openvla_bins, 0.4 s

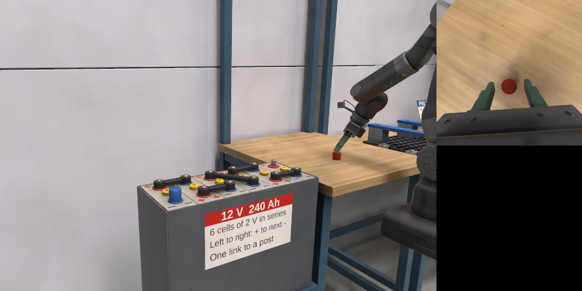R 473 7 1420, -45 80 40, 40 -21 89, 54. Base. Camera 1236, 0 -97 -23

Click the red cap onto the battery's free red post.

126 147 133 129 128 129 125 128 128 128
